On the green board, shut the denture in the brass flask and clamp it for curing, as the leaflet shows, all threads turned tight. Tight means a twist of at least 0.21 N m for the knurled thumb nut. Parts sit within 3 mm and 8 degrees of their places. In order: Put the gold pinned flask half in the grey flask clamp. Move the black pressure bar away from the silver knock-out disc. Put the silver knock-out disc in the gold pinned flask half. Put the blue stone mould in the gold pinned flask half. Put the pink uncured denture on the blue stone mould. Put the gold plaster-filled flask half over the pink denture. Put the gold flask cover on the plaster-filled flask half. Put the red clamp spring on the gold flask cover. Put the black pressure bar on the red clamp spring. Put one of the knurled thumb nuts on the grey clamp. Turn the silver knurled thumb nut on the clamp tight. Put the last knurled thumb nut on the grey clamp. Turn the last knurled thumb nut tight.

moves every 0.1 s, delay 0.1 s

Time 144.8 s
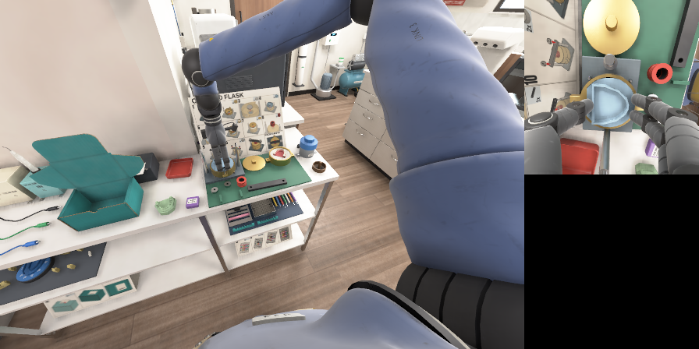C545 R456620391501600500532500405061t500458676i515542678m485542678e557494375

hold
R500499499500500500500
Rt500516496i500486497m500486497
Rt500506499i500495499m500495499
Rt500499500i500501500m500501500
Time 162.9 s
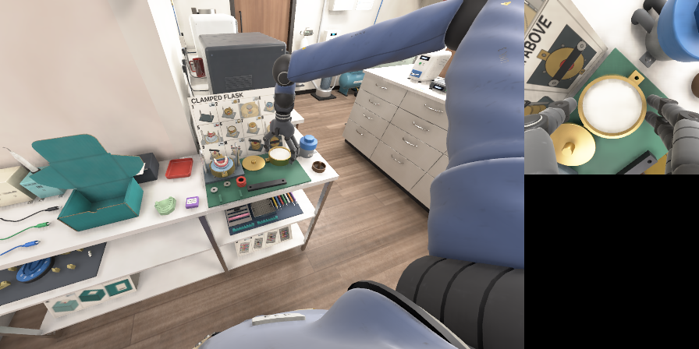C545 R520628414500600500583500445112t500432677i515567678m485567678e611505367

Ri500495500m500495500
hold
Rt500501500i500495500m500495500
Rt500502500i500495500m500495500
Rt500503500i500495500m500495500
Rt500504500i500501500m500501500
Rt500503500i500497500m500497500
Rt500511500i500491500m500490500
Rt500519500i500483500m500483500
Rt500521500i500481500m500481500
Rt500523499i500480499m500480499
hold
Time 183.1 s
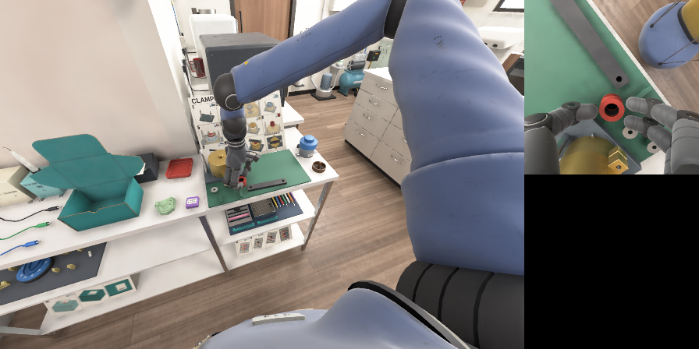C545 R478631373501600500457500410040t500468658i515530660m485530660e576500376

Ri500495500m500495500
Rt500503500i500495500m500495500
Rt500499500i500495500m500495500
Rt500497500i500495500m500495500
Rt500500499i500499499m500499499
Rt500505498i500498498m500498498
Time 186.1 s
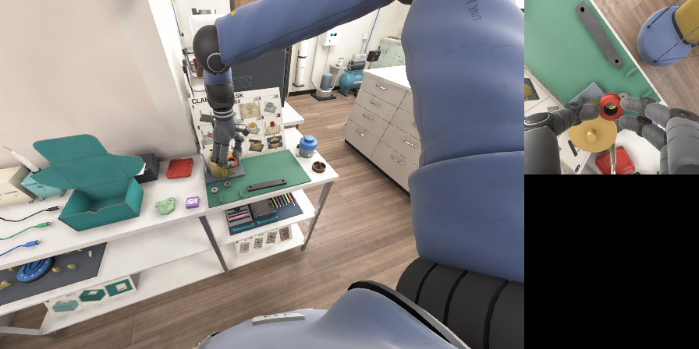C545 R468606378500600500460500408028t500472659i515522660m485522660e571485370

R472496533501498500500
R482502520
R491505508
hold
R499500499
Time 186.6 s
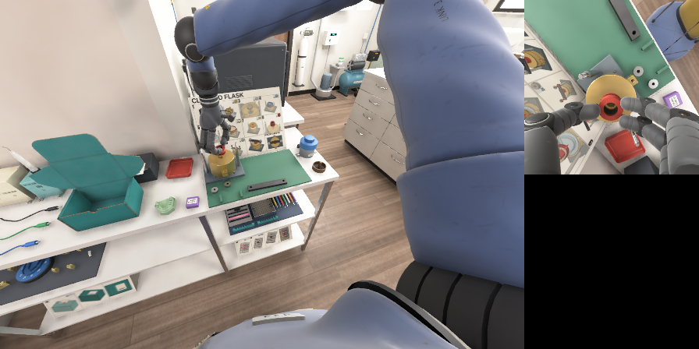C545 R457605392500600499462499407028t500472659i515522660m485522660e559485371

hold
hold
R498501498
R498504498
R499506499500499500500
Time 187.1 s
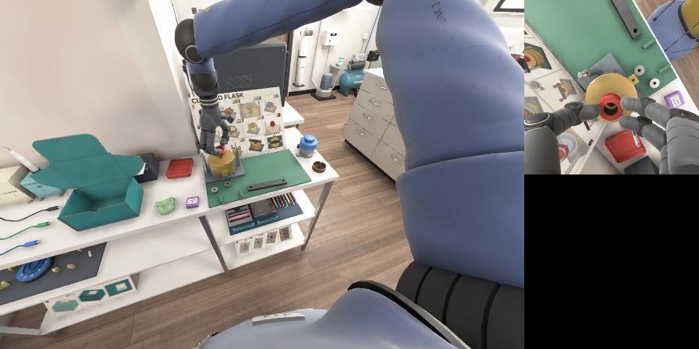C545 R456605392500600500462500407028t500472659i515522660m485522660e559486372

R499506499
R499507499
R499507498
R500504498
hold
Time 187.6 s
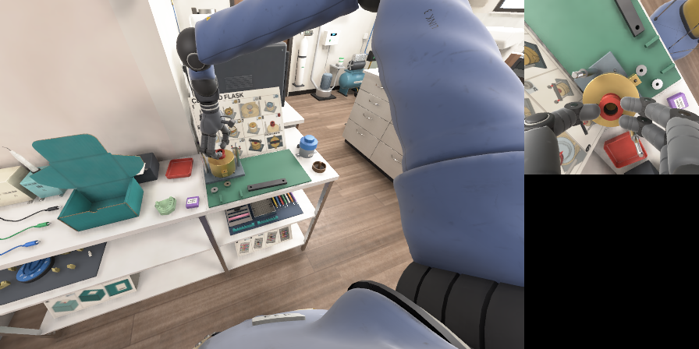C545 R456610392500600500463500407028t500472659i515522660m485522661e558488373

hold
Rt500508496i500494497m500494497
R499500499t500503499i500498499m500498499
Rt500499500i500501500m500501500
Rt500497500i500502500m500502500
Rt500496500i500504500m500504500
Rt500495500i500505500m500505500
Rt500498500i500506500m500506500
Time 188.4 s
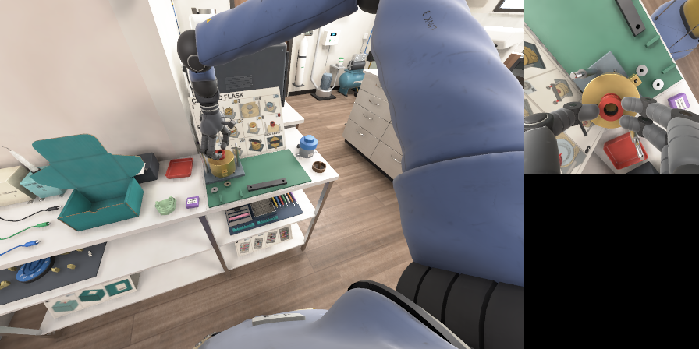C545 R456610392500600500463500407032t500470659i515524660m485524661e558489373

hold
Rt500501500
R500497499
R500495499
R499493498
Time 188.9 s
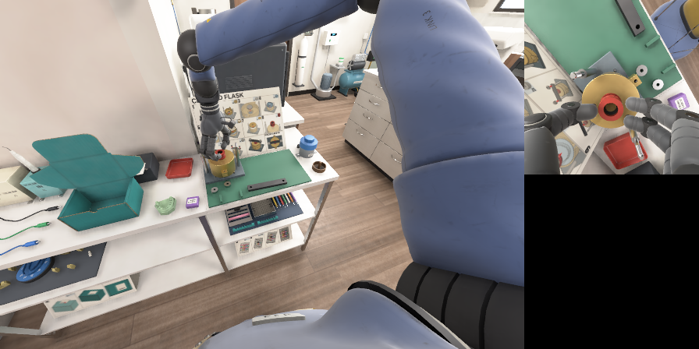C545 R456610392500600500463500407039t500468659i515530661m485530661e558489373

R499493498
hold
R499498499
hold
hold
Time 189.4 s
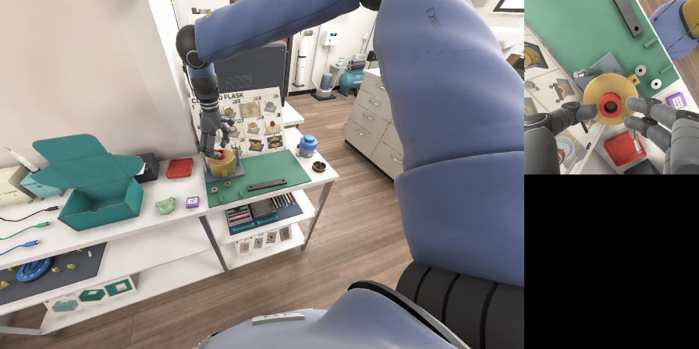C545 R456608392500600500463500407039t500468659i515530661m485530661e559488372

R500494498t500505500i500496500m500496500
R502489496500498500500t500504499i500498499m500497499e501493496
R508491488500495500500t500504500i500496500m500496500
R516495477500492500500t500502499i500498499m500498499
R526498467500489500500t500504498i500496498m500496498
R532499462500487499500t500499500i500499500m500499500e530494494
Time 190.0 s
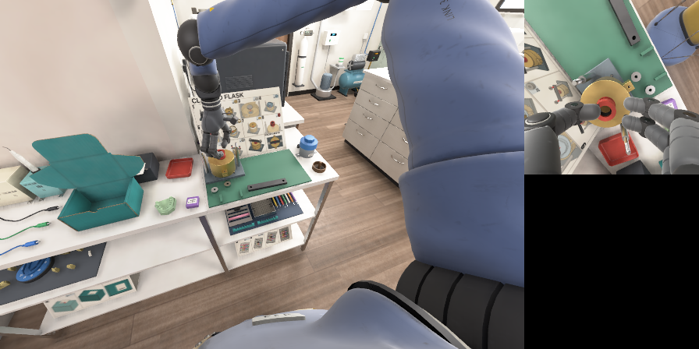C545 R461605385500600500472500404031t500473658i515526660m485526660e567484370

R533503465500486499500t500501499i500497499m500497499e530496494
R532508473500487499500t500499501i500501501m500501501e530502497
R537518484499486500500t500500501e534510499
R543525492499485500500e538514499
R546528496499485499500
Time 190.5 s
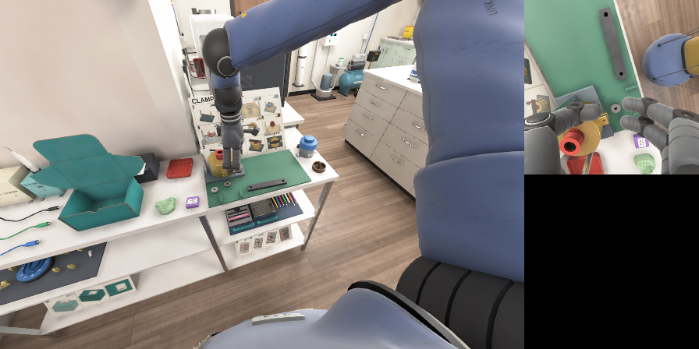C545 R478610372500600501495501400029t500473658i515525660m485525660e580484368

R545527495500486499500
R541526495500486499500
R536523495500488500500e532515496
R523517497500492500500e521512498
R511511498500495499500
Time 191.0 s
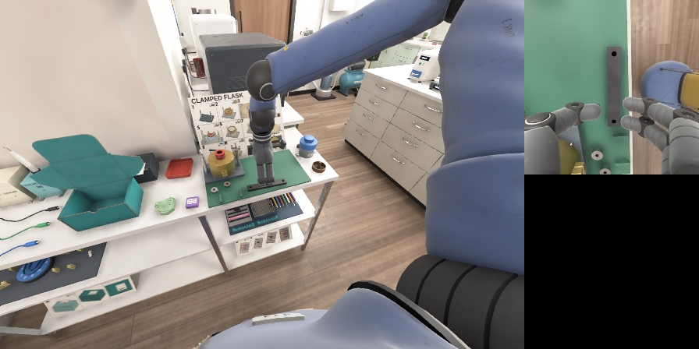C545 R501625370500600500521500402030t500473659i515525660m485525660e599493366

R504505499
hold
hold
hold
R499506499
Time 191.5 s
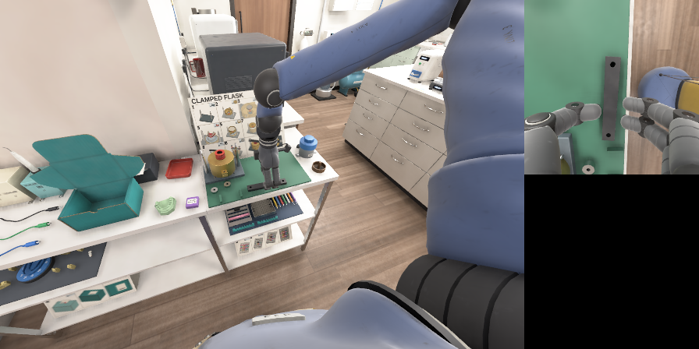C545 R504628370501600500525500403030t500473659i515525660m485525660e602495367

R499513499
R499514499500500501500
R500510499
R500505498
hold
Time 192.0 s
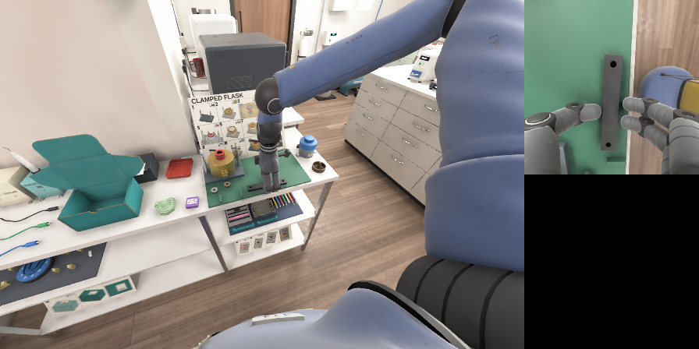C545 R505634370500600500525500403030t500473659i515525660m485525660e601499369

hold
hold
Rt500504500i500496500m500496500
Rt500505500i500495500m500495500
Rt500505500m500495500
Rt500503500i500495500m500495500
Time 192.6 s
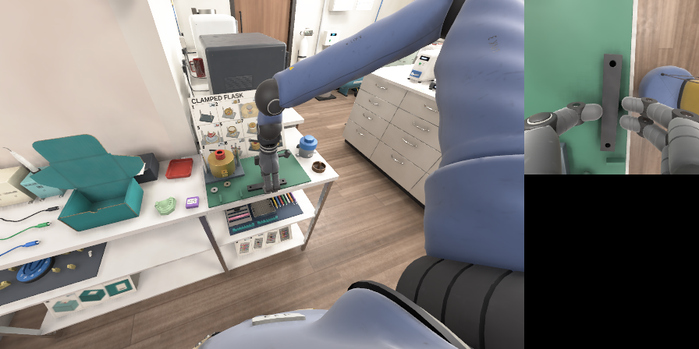C545 R504634370500600500525500403023t500476659i515522660m485522660e601499369

Rt500498500i500495500m500495500
Ri500495500m500495500
Ri500495500m500495500
Rt500501500i500501500m500499500
Rt500505499i500498499m500498499
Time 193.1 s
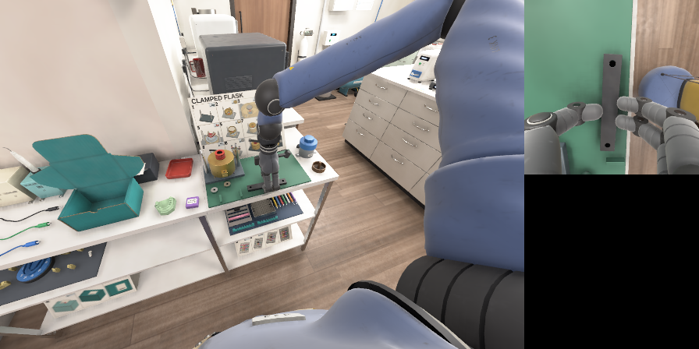C545 R504634370500600500525500403019t500475659i515516660m485516661e601499369

Rt500509496i500495497m500495497
Rt500512494i500491496m500491495
Rt500513493i500490495m500489494
Rt500514493i500488495m500488494
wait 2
R499493499i500488494
R496486499
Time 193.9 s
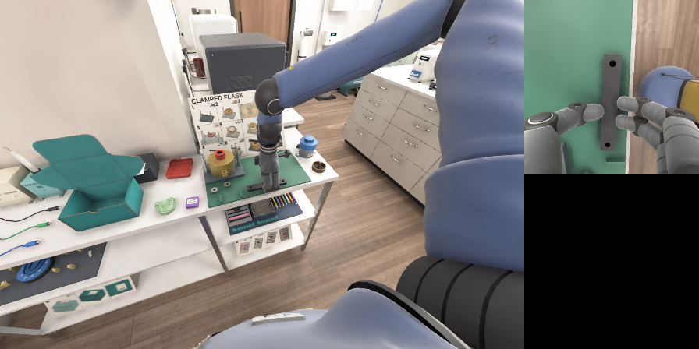C545 R504633370500600500525500403018t500476660i515517660m485517661e601499369

R485476500501500500500e491484496
R474467501501499500500e480478496
R465459502501499500500e475476496
R461456502501499500500e473476496
R461456502501498500500e472476495
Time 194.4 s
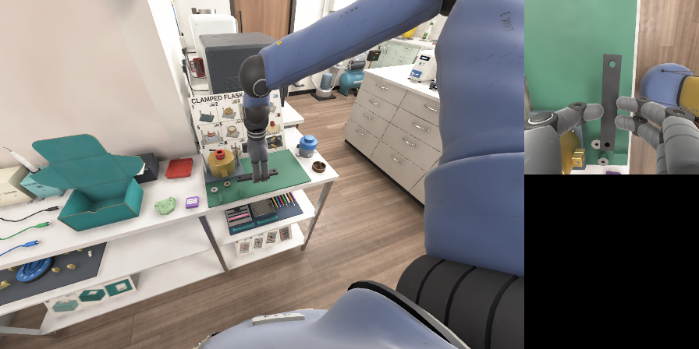C545 R491616371500600502526502404018t500476660i515516660m485516661e591487366

R460457504e471477495
R459459508501499500500e469480495
R457464514501499500500e467483497
R457473524501498501500t500515491e465490500
R459483532e464496503
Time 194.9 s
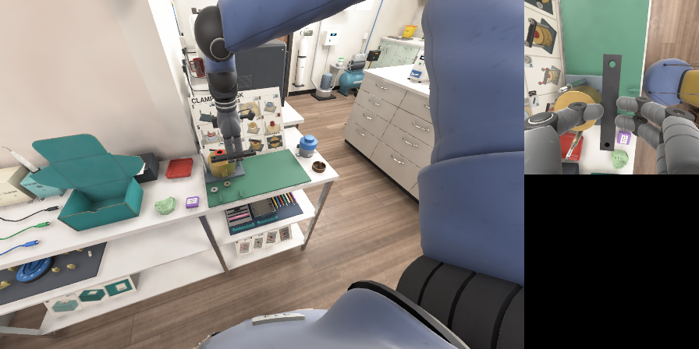C545 R468597379499600503529503404018t500476660i515516660m485516661e572476364

R466492533501499500500e468502505
R473497529e473505506
R483501519501499501500e484506505
R493504508
R498503501
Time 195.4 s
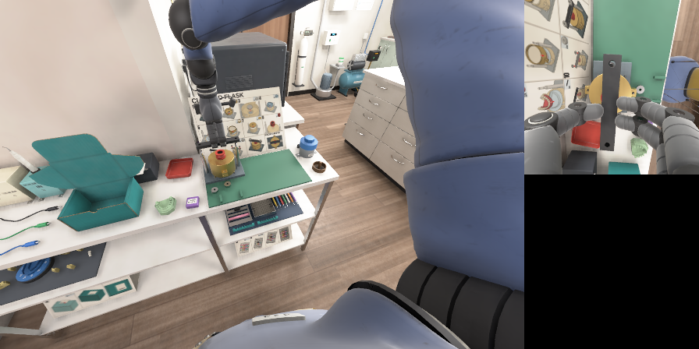C545 R457597391499600503531503405018t500476660i515516660m485516661e560477366

hold
R499498499501500500500
hold
hold
R500500498501500500500
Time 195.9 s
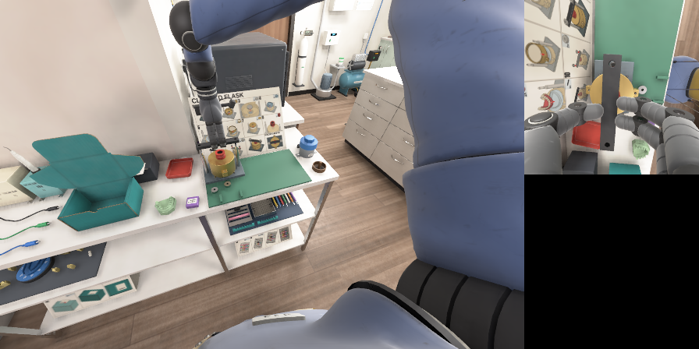C545 R456597392499600503531504405018t500476660i515516660m485516661e560477366

R501503498501499500500
R500504498
R500504498
hold
Rt500516490i500490495m500490495
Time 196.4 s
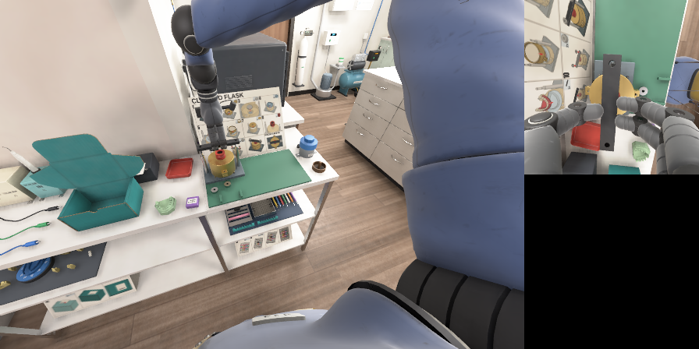C545 R456599392499600504532505405018t500476660i515516660m485516660e560478367

R499502498500500500500
hold
hold
R501497499
R501495499
R501496498
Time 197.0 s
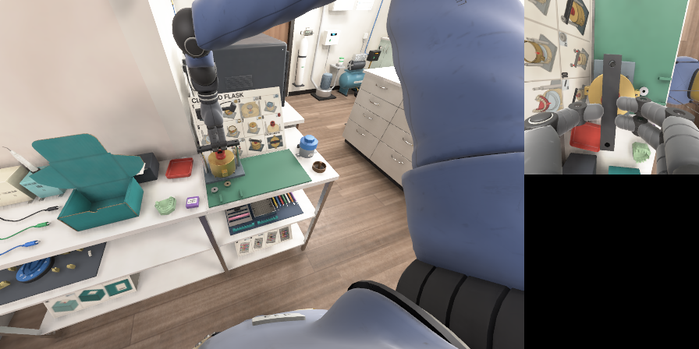C545 R457600391498600504532504405018t500476660i515517661m485517661e560479367

hold
R499497498
R498497498
hold
R498498499
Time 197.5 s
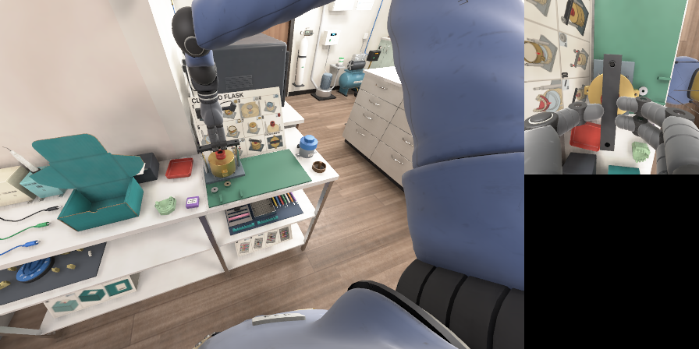C545 R456600391498600504532504405018t500477660i515517661m485517661e560478367

R498498500
R499498501
R500498500
R501498499
R501498499
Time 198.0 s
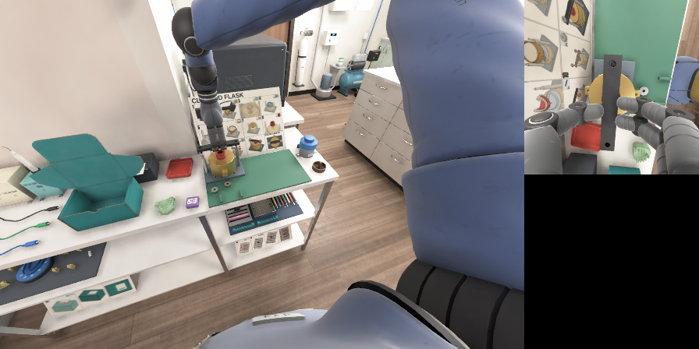C545 R456600392498600504532504405018t500477660i515517661m485517661e560479367

R501498498
R500498498
R499497498
hold
hold
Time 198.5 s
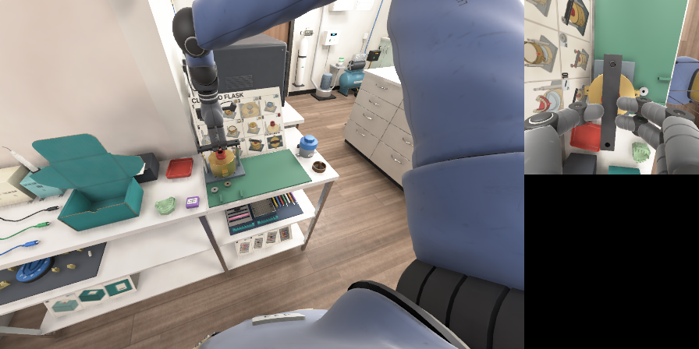C545 R457600392498600504532504405018t500477660i515517661m485517661e560479367

hold
R499503498
R499508498
R499511499
R499510499
R500508498e498505503
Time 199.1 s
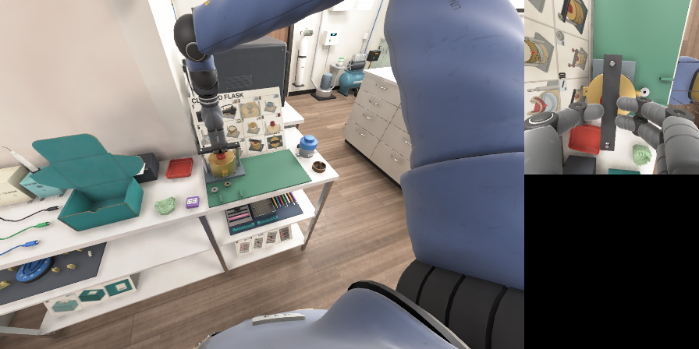C545 R456604392499600504532504405018t500477660i515517661m485517661e559482369

R500505498
R499501499
hold
hold
R499500499t500508495i500494498m500495498
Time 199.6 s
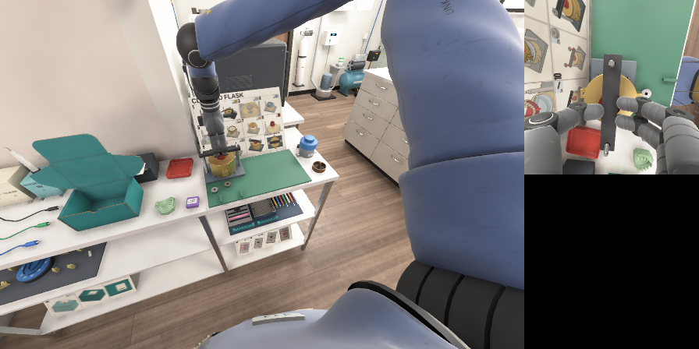C545 R456606392498600504532504405018t500477660i515517661m485517661e559482369

Rt500499500i500499500m500499500
Rt500498500i500502500m500502500
Rt500497500i500503500m500503500
Rt500496500i500505500m500505500
Rt500496500i500507500m500507500
Rt500499499
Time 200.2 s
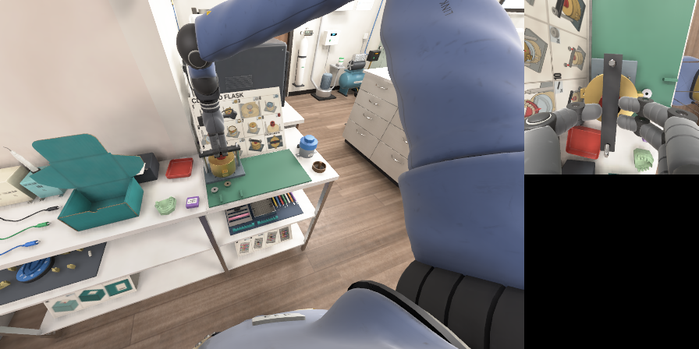C545 R456607391498600504532504405026t500473660i515521661m485521661e559482369

Rt500501499i500503499m500503499
Rt500502499
hold
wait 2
R500493499500498500500t500501500i500499500
R500487497500494500500
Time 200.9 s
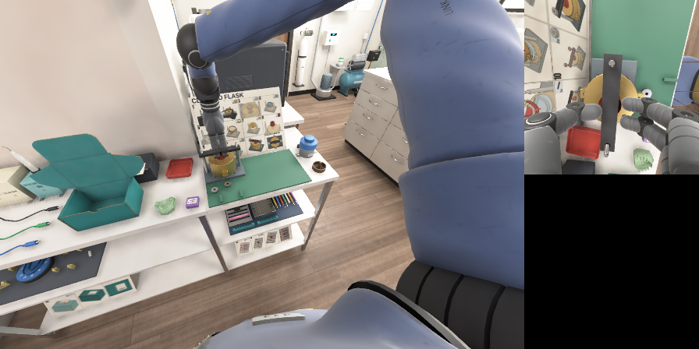C545 R456607391498600504532504405027t500474659i515524660m485524660e559482369

R502487490499481499500
R505493481499467499500e504488493
R507502474499459499500e506489493
R509509469499458499500e506494495
R510513466499459499500e505497497
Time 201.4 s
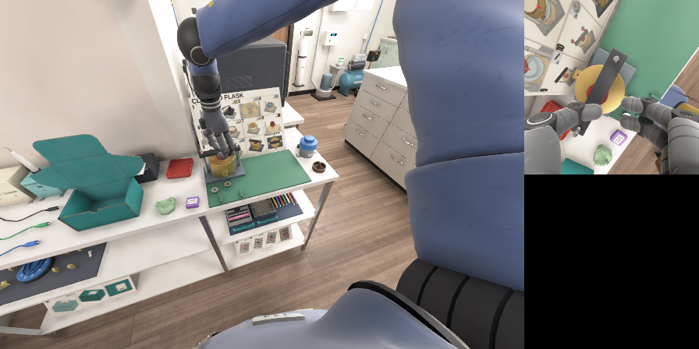C545 R459604383498600502575503434026t500475659i515523660m485524660e561476366

R510513468499459499500e503496498
R508518474499460499500e498500501
R505525482500465499500
R502533491500479499500m500499500
R500537497499493499500
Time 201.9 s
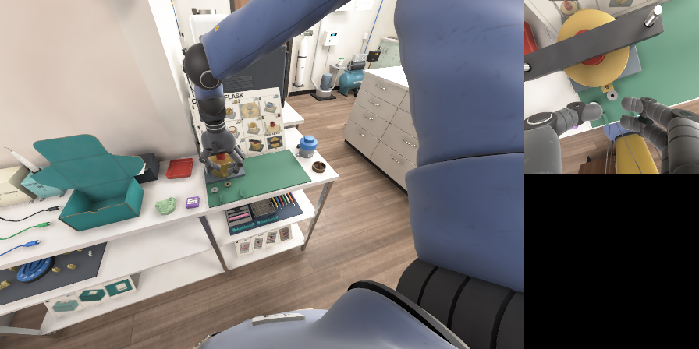C545 R464616370499600501600501498026t500475659i515523660m485524660e561475365

R499531499
R500520499500500500500e494512507
R500508498501500500500e497504502
hold
hold
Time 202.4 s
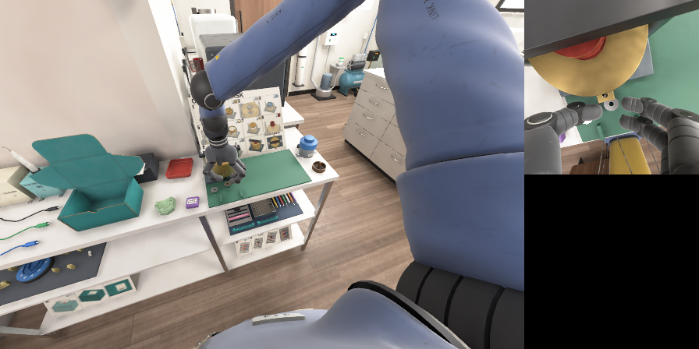C545 R464628370500600500600500501026t500475659i515523660m485523660e556482370

hold
R499505499
R499511499
R499513499
R500511499
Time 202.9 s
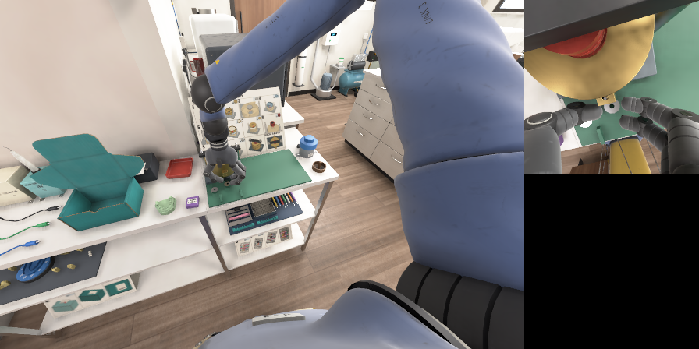C545 R464632370500600500600500500026t500475659i515523660m485523660e555485371

hold
hold
R499499498
hold
R499499499
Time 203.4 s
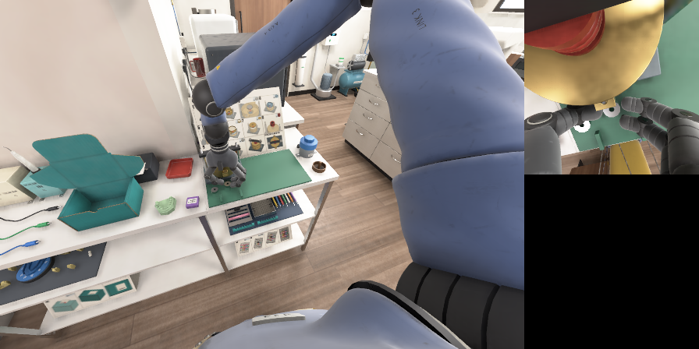C545 R464633370500600500600500500026t500475659i515523660m485523660e555486372

hold
hold
R500498499
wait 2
R499499499
hold
Rt500505500i500495500m500495500
hold
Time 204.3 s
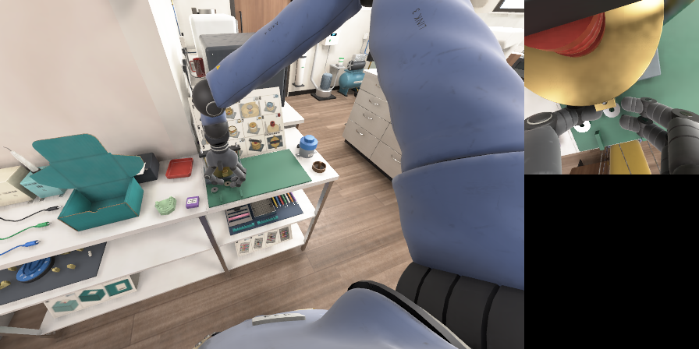C545 R464633370500600500600500500024t500476659i515522660m485522660e555486372

Rm500495500
R499499499t500503500i500495500m500495500
Rt500503500i500495500m500495500
Rt500498500m500499500
Rt500501498i500499499m500498498
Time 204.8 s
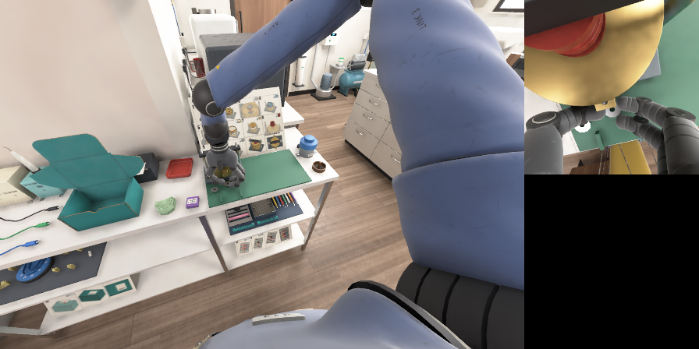C545 R464633370500600500600500500015t500479659i515517660m485517661e555486372

Rt500506496i500496497m500495497
Rt500509495i500495497m500494497
hold
R500499499t500509496m500493497
Rt500510495i500494497m500492496
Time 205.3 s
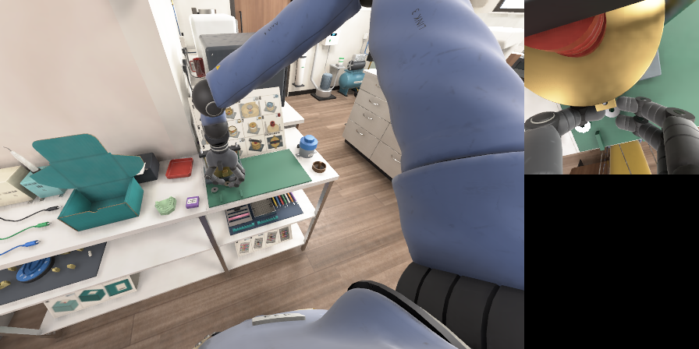C545 R464633370500600500600500500015t500479659i515516660m485517660e555486372

Ri500493497m500492497
hold
hold
Rt500511494i500492496m500491496
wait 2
R499494499t500512493i500491495m500490495
R499486499
R499472499t500513493m500489495
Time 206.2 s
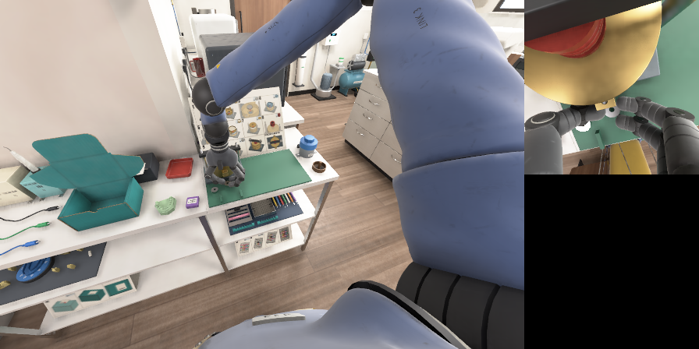C545 R464631370500600500600500500014t500480659i515516660m485517660e556485371

R500461498500499500500e511478487
R500455499499492500500e512472483
R501455501499482500500
R503461508500471500500
R507467515500463500500
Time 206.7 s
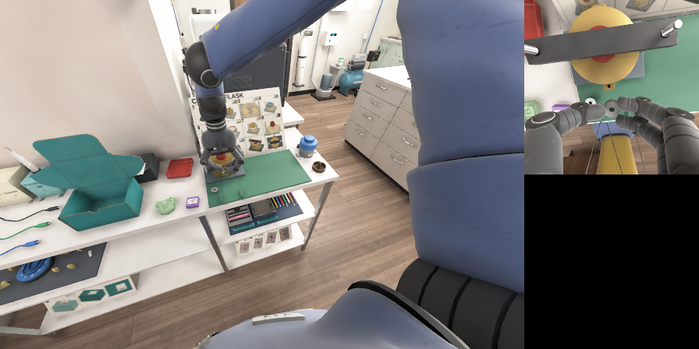C545 R465609372499600500597501526014t500480659i515516660m485517661e562471362

R511474523500460499500e509481485
R514479529500460499500e507482485
R515482533500460499500e507486488
R516484534500461500500e507489491
R516485532501464500500e511500499
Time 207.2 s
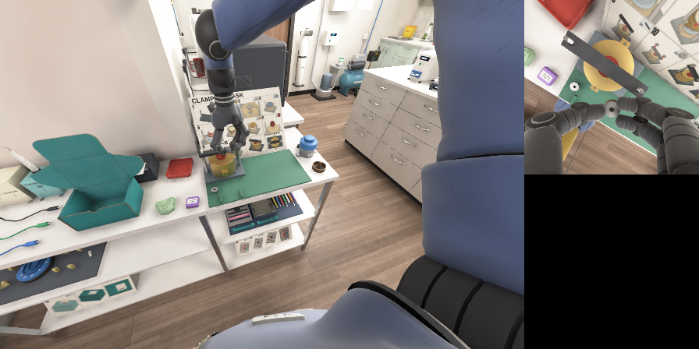C545 R471599386500600499559501580014t500480659i515516660m485517661e566463356

R515487528501467500500e511505503
R510495519500476499500e504504502
R504501509500486499500e498502502
R499502501501494499500
R499500499501498500500
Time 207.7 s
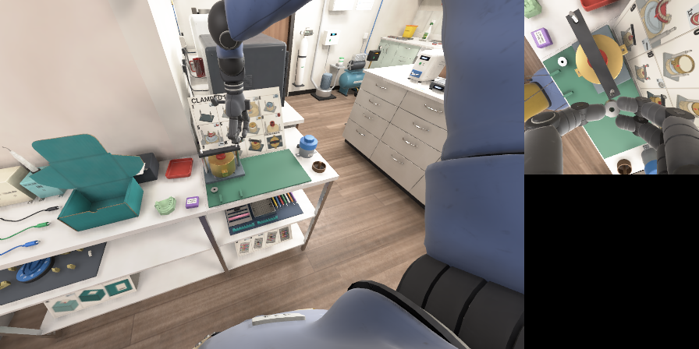C545 R477596397500600499519501598014t500480659i515516660m485517661e569463355

hold
hold
hold
hold
hold
R498499498
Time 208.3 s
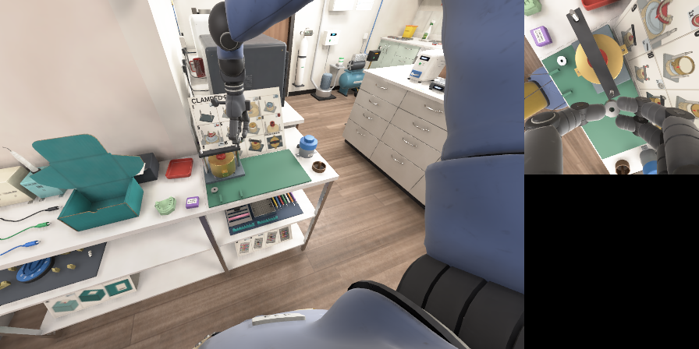C545 R477597397500600499518501598014t500480659i515516660m485517661e569463355

hold
hold
hold
R496499499
R491500499500499500500
R489502500
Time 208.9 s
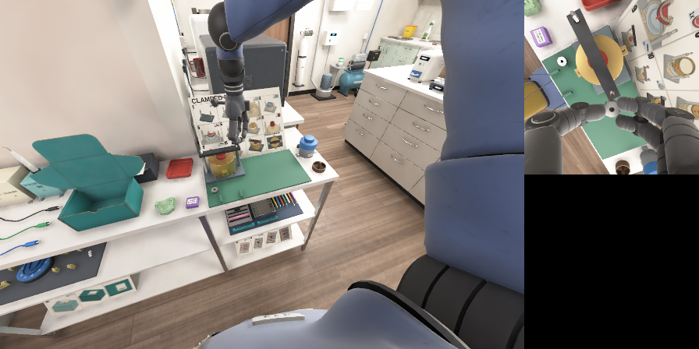C545 R476597397500600499518501598014t500480659i515516660m485517661e567463355

R490503500501499500500
R494503499
R498502499
R499501499
hold
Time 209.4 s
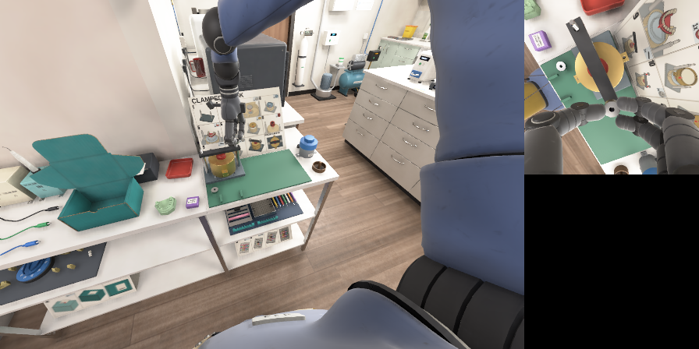C545 R473599398500600500516500599014t500480659i515516660m485517661e565464357

hold
hold
R500502498
R500505498
R500505499
R499504499
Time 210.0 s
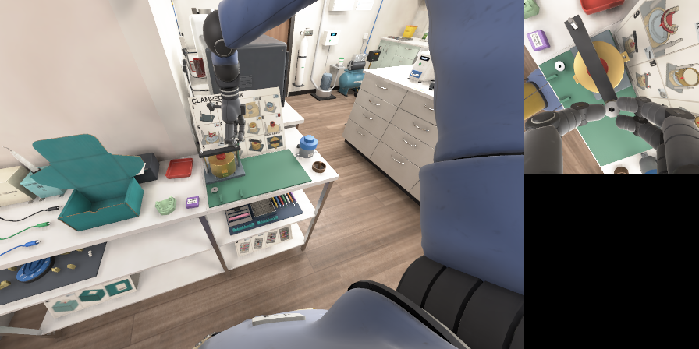C545 R473601398500600500516500599014t500480659i515516660m485517661e565465358

R499502498500503499500
R499501498500509499500
R499501498500524500500
R500501499500540501500e508514510
R500501499500548500500
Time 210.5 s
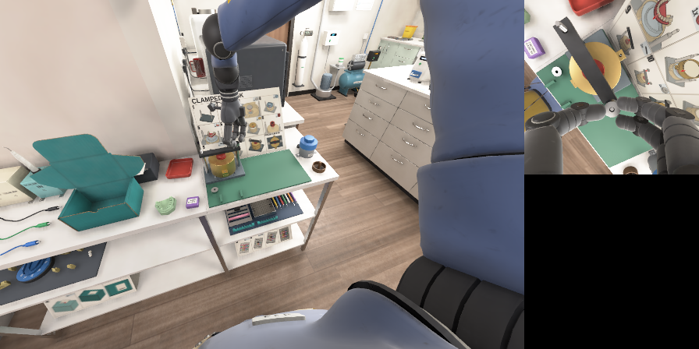C545 R472602398500600500540500592014t500480659i515516660m485517661e566468360

R500501498500550500500
R500501498500550500500
R500501498500549500500e506516510
R500500498500549500500
R500500498500549500500
